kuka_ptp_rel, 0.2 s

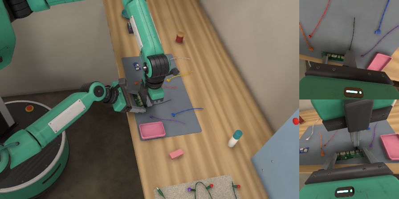R joints 73 -2 -90 83 -149 44 52, 613 292 16, 52 66 -54, 78 -62 0, 85. L joints 107 43 -121 86 -75 72 90, 658 306 22, -1 -1 -100, 79 -61 0, 0. Torso joints 503. Camera 921 -278 870, -25 56 -79, 84 53 10

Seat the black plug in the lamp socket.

R: GRIP(84.8)
L: PTP_REL {A1 -0.48, A2 -0.17, A3 -0.04, A4 -0.22, A5 -0.19, A6 -0.39, A7 0.00}
